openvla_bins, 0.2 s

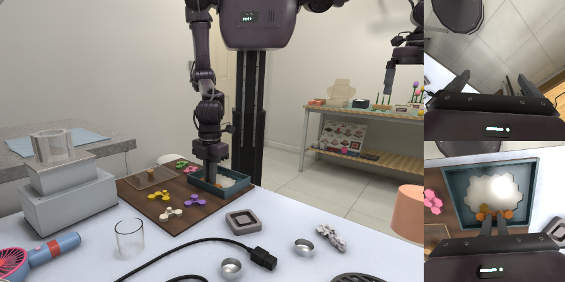R -5 117 747, 1 96 29, 73 20 -65, 11. L 579 -148 704, 0 96 29, 100 1 -5, 110. Base. Camera 370, 0 -96 -29

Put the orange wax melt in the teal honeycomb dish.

128 131 129 128 128 128 0 128 128 128 128 128 128 255 128 128 128
